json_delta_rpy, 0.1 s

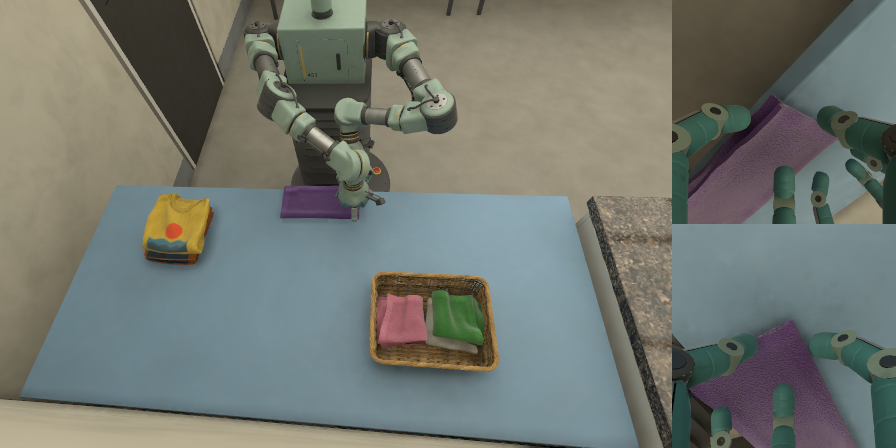R 539 121 848, -5 0 -100, 56 -83 -3, 44, tips 0 -30 146, 26 15 147, -26 15 147. L 431 115 836, 50 10 -86, 19 96 22, 56, tips 0 36 146, 31 -18 146, -32 -18 146. Base. Camera 1155 175 1835, -49 -10 -87, -7 99 -7

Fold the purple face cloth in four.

{"right": {"position": {"x": 0.6, "y": -0.3, "z": -4.6}}, "left": {"position": {"x": 0.7, "y": 0.3, "z": -5.3}}}
